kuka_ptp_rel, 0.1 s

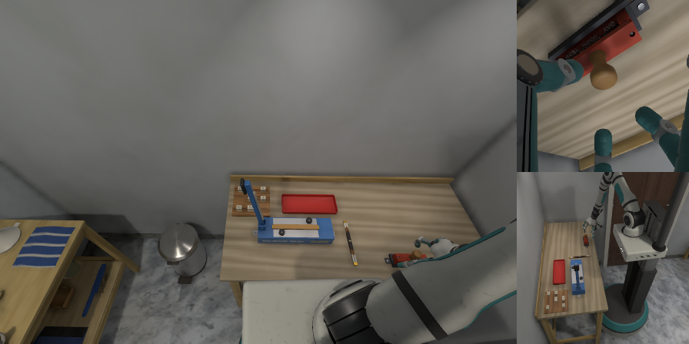R joints 70 47 113 -117 -22 52, 308 -440 138, 36 -3 -93, 93 -2 36, 64, tips 0 -40 146, 108 -35 134, 23 32 147, -23 32 147, -104 -34 137. Torso joints 863. Base. Camera 17 182 1004, 63 -1 -78, -2 -100 0

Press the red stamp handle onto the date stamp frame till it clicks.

PTP_REL {A1 0.43, A2 -2.23, A3 0.99, A4 -2.67, A5 -0.82, A6 2.47}
GRIP(74.1)
SET_index({index_x 1.0, index_y -0.2, index_z -0.7})
